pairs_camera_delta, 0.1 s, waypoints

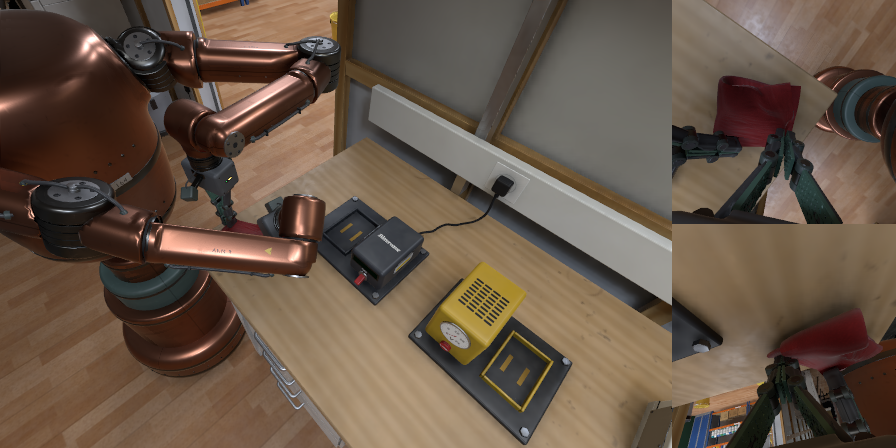R -171 4 819, -42 6 90, -79 47 -40, 0. L -263 -13 801, -2 63 78, -88 -38 29, 3. Camera 1557, 3 -62 -78

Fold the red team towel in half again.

R: position x=+0 y=+1 z=+1 rotation rx=-0.1 ry=+0.0 rz=-0.4 | L: position x=-2 y=-2 z=+2 rotation rx=+0.0 ry=+0.1 rz=+0.2 grip=-3
